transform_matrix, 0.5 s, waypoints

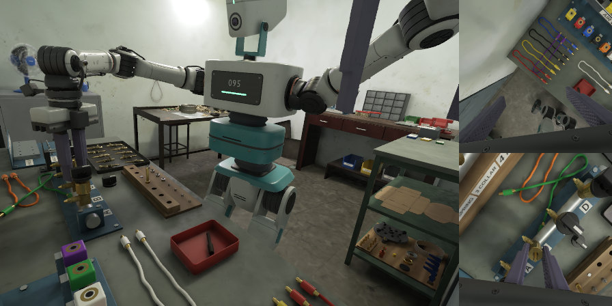R 590 -150 932, 0 0 -100, -94 -35 0, 27. L 463 464 1175, 0 0 -100, 59 -81 0, 128. Base. Camera 811 461 1195, -78 -54 -32, -59 81 8
right matrix: 0.351 -0.936 0.000 0.590 -0.936 -0.351 -0.002 -0.150 0.002 0.001 -1.000 0.932; gripper: 0.027
left matrix: 0.808 0.589 0.003 0.463 0.589 -0.808 0.003 0.464 0.004 -0.001 -1.000 1.175; gripper: 0.128
base: 0.000 0.000 0.000

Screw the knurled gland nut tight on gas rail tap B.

right matrix: -0.636 -0.772 -0.001 0.590 -0.772 0.636 -0.001 -0.149 0.002 0.000 -1.000 0.932; gripper: 0.000
left matrix: 0.808 0.589 0.002 0.464 0.589 -0.808 0.003 0.464 0.004 -0.001 -1.000 1.175
